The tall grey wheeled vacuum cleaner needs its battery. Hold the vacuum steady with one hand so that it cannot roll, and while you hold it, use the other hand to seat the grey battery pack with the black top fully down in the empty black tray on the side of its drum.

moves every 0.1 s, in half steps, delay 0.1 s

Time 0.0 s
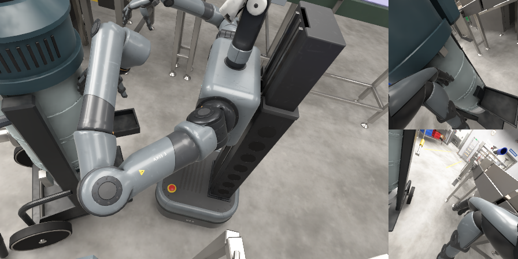C552 R459645504500600500402500519096t517487622i529606624m506607625r482607621e564635519 L451637384501600500598499482096t517513622i529394624m506393625r482393621e473614294

hold
R506510501500496500500 L511496494500498500500e507488493
R517524503500492500500 L528488487500494500500e514468487
R531542504500484500500 L549476477502488500500e519466482
R544562506500478500500 L564466464504484499500e523478480
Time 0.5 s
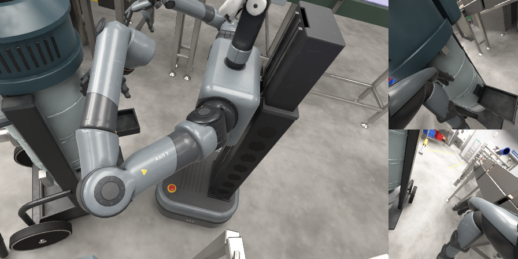C552 R461649504500600500401500514096t517487622i529606623m506607625r482607621e566637518 L455635382501600500599499485096t517513622i529394623m506393625r482393621e474611293

R552574507500474500500 L568464449510482498500e544486463
R554576506500472500500 L564462437516480499500
R549570503500474500500 L548468438520482498500
R541556501500480500500 L528480454518486499500e598502439
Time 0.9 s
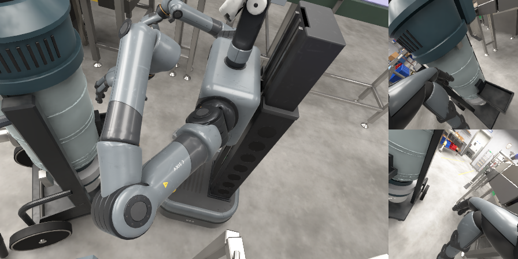C552 R472665505500600500400500494096t517487622i529606623m506607625r482607621e579649510 L469627371500599510600500499096t517513622i529394623m506393625r482393621e485607283

R533546500500484500500 L514488465516490499500e559536465
R531546500500484498500 L508490466516492499500e518574487
R540558497500480498500 L503490459522490500500e505612495
R554572494500476500500 L496490448529488503500e520632500
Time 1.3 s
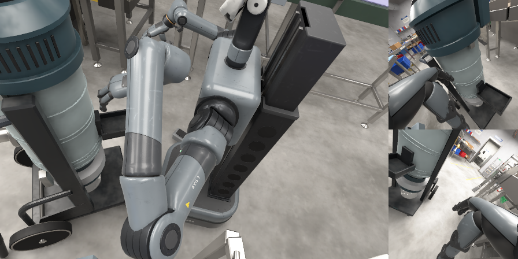C552 R480676505500600500402500480096t517487622i529606623m506607625r482607621e588654503 L472624363499597524600499507096t517513622i529394623m506393625r482393621e499615274

R559580491500474500500 L490494445531486504500e541630503
R559580489502476500500 L484498448533486504500e558616507
R556582485500476498500 L477502451533488504500e566604514
R556582483500476498500 L473504454532488506500e571594519
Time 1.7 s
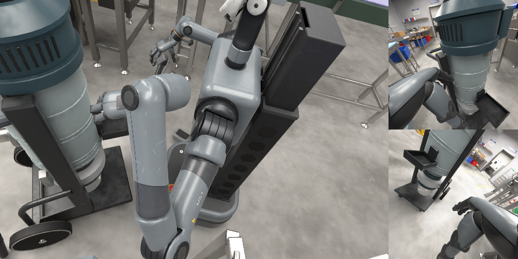C552 R493694503499600500407499462096t517487622i529606623m506607625r482607621e599656493 L469622353493588548599499516096t517513622i529394623m506393625r482393621e507643275

R556582483500478500500 L468508457532488508500e576582527
R554582482500480500500 L464510460534488508500e579572530
R553584480500480500500 L460514461534488508500e567568541
R551584480500480500500 L459516465532488508500
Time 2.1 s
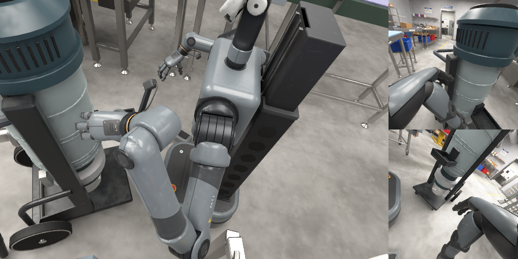C552 R505713499499600500415499447096t517487622i529606623m506607625r482607621e607656486 L461623344483572567597499525096t517513622i529394623m506393625r482393621e523662280

R550586483500482500500 L455518468532488510500
R549586481500482498500 L450520471532488510500
R547586481500484498500 L447524475533488512500
R498496500500500500500 L500498500500500500500
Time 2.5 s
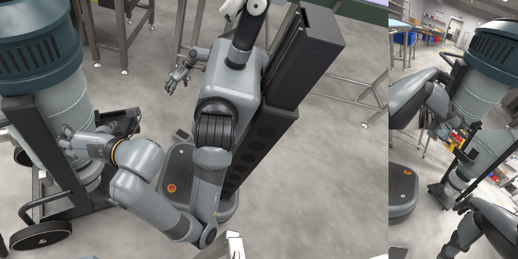C552 R516732495500600500424500435096t517487622i529606623m506607625r482607621e610656481 L453626338474556579595499531096t517513622i529394623m506393625r482393621e533676292

hold
hold
hold
hold
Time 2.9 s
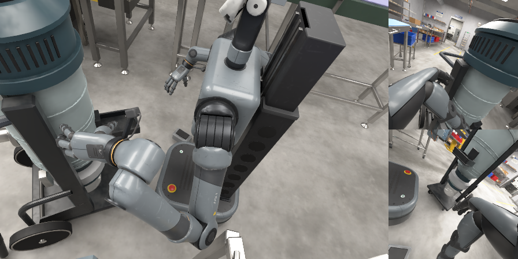C552 R514729495500600500423500437096t517487622i529606623m506607625r482607621e610656481 L452626338474555579595499532096t517513622i529394623m506393625r482393621e532676292

hold
Le486512515
Le464526535
Le452532546
